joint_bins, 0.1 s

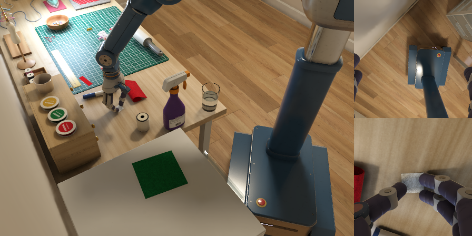R joints 81 70 53 16 -34 -58, 233 -730 20, 0 -1 -100, 91 -42 0, 15, tips 0 -16 146, 12 16 147, -12 15 147. L joints 158 0 93 0 -64 90, 546 225 486, 0 0 -100, 0 -100 0, 126, tips 0 75 145, 12 -74 147, -12 -74 147. Torso joints 838. Camera 1030 -306 859, -67 -16 -72, -23 97 0

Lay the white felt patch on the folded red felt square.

128 128 128 128 128 128 31 128 128 128 128 128 128 128 128 128 128 128 128 128 128 128 255 128 128 128 128 128 128 128 128 128 128
